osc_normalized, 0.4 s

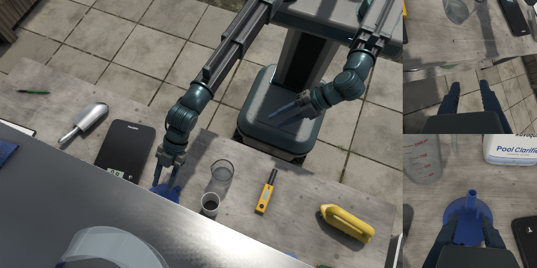R 906 -259 92, 66 -5 -75, -7 -100 0, 36. L 567 -18 108, 39 -61 -68, -18 -78 60, 30. Camera 1057 -19 1003, -36 -20 -91, -42 91 -4

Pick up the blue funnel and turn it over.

[0.213, -0.014, 0.001, 0.001, 0.002, -0.003, 0.41, 0.000, 0.000, 0.000, 0.000, 0.000, 0.000, 0.25]
